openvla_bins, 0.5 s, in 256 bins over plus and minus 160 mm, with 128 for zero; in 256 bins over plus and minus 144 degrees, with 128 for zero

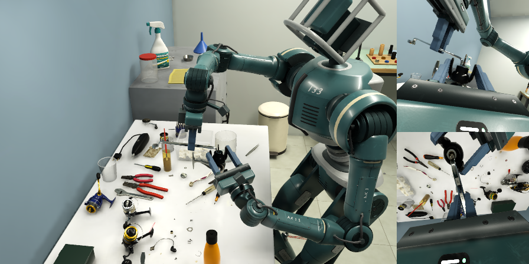R -21 38 1097, -9 87 49, -3 49 -87, 12. L 62 65 1107, -43 -76 49, 90 -31 32, 56. Base. Camera 1609, -2 -87 -49

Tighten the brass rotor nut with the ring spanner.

128 128 127 128 127 128 0 128 128 128 128 128 128 108 128 128 128
